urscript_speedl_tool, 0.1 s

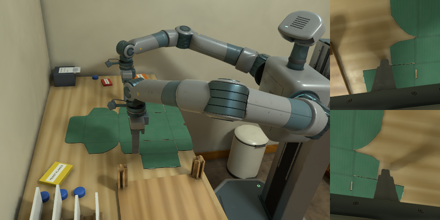R -153 677 1240, 0 100 0, -20 0 98, 0. L -70 677 834, 0 100 0, -20 0 98, 0. Base. Camera 711, 3 51 86, 100 -7 0

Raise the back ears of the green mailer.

speedl(in_tool([0.001, -0.017, 0.080, 0.00, 0.00, 0.00]), a=5) # right
rq_move(255) # right
speedl(in_tool([0.001, 0.012, 0.075, 0.00, 0.00, 0.00]), a=5) # left
rq_move(255) # left
set_base([0.000, 0.000, 0.00])
